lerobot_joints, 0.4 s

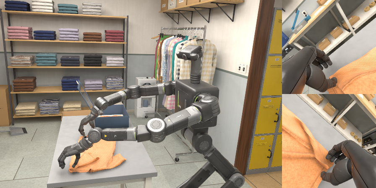R joints 81 28 -85 64 59 -57 40, 668 -182 39, -5 0 -100, 100 5 -5, 34, tips 15 22 125, 21 71 125, 4 71 125, -12 71 122, -28 73 109. L joints 74 12 -64 31 49 -38 18, 770 174 34, 20 -2 -98, -97 10 -20, 34, tips 15 -22 124, 21 -71 125, 4 -71 126, -13 -72 121, -28 -74 109. Torso joints 278. Base. Camera 683 1308 713, -23 -94 -26, -97 23 4
{"right_j1.pos": 80.6, "right_j2.pos": 28.4, "right_j3.pos": -85.2, "right_j4.pos": 64.2, "right_j5.pos": 59.3, "right_j6.pos": -56.5, "right_j7.pos": 40.4, "right_grip.pos": 36, "right_thumb_x.pos": 15.4, "right_thumb_y.pos": 22.1, "right_thumb_z.pos": 124.8, "right_index_x.pos": 20.8, "right_index_y.pos": 71.1, "right_index_z.pos": 125.2, "right_middle_x.pos": 4.4, "right_middle_y.pos": 71.2, "right_middle_z.pos": 125.0, "right_ring_x.pos": -12.3, "right_ring_y.pos": 71.5, "right_ring_z.pos": 121.5, "right_little_x.pos": -27.6, "right_little_y.pos": 73.1, "right_little_z.pos": 108.8, "left_j1.pos": 74.3, "left_j2.pos": 11.9, "left_j3.pos": -64.4, "left_j4.pos": 31.5, "left_j5.pos": 49.1, "left_j6.pos": -37.8, "left_j7.pos": 17.7, "left_grip.pos": 36, "left_thumb_x.pos": 15.3, "left_thumb_y.pos": -22.2, "left_thumb_z.pos": 124.2, "left_index_x.pos": 20.6, "left_index_y.pos": -71.4, "left_index_z.pos": 125.2, "left_middle_x.pos": 3.9, "left_middle_y.pos": -71.3, "left_middle_z.pos": 125.6, "left_ring_x.pos": -12.6, "left_ring_y.pos": -71.7, "left_ring_z.pos": 121.5, "left_little_x.pos": -28.0, "left_little_y.pos": -73.9, "left_little_z.pos": 108.8, "t1.pos": 277.9, "forward.pos": 0.0, "left.pos": 0.0, "turn_left.pos": 0.0}

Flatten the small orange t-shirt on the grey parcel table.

{"right_j1.pos": 82.9, "right_j2.pos": 29.1, "right_j3.pos": -84.6, "right_j4.pos": 65.8, "right_j5.pos": 60.6, "right_j6.pos": -59.2, "right_j7.pos": 40.1, "right_grip.pos": 36, "right_thumb_x.pos": 15.4, "right_thumb_y.pos": 22.2, "right_thumb_z.pos": 124.8, "right_index_x.pos": 20.8, "right_index_y.pos": 71.1, "right_index_z.pos": 125.2, "right_middle_x.pos": 4.4, "right_middle_y.pos": 71.1, "right_middle_z.pos": 125.0, "right_ring_x.pos": -13.0, "right_ring_y.pos": 71.1, "right_ring_z.pos": 121.2, "right_little_x.pos": -27.5, "right_little_y.pos": 73.2, "right_little_z.pos": 108.8, "left_j1.pos": 75.7, "left_j2.pos": 13.6, "left_j3.pos": -64.0, "left_j4.pos": 35.7, "left_j5.pos": 48.4, "left_j6.pos": -41.4, "left_j7.pos": 19.4, "left_grip.pos": 36, "left_thumb_x.pos": 15.2, "left_thumb_y.pos": -21.5, "left_thumb_z.pos": 124.2, "left_index_x.pos": 20.9, "left_index_y.pos": -72.1, "left_index_z.pos": 125.8, "left_middle_x.pos": 3.9, "left_middle_y.pos": -71.2, "left_middle_z.pos": 125.6, "left_ring_x.pos": -12.5, "left_ring_y.pos": -71.9, "left_ring_z.pos": 121.1, "left_little_x.pos": -27.9, "left_little_y.pos": -74.0, "left_little_z.pos": 108.8, "t1.pos": 277.9, "forward.pos": 0.0, "left.pos": -0.1, "turn_left.pos": 0.0}
